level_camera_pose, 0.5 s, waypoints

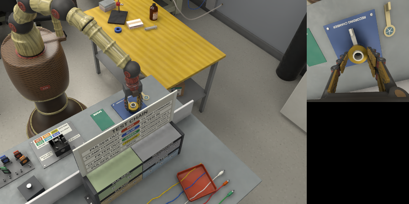R -63 1208 947, 1 100 0, 91 -1 41, 55. Base. Camera 1261, 3 78 63, 100 -4 0
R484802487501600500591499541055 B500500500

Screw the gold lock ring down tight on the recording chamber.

R484802488500600500578500437046
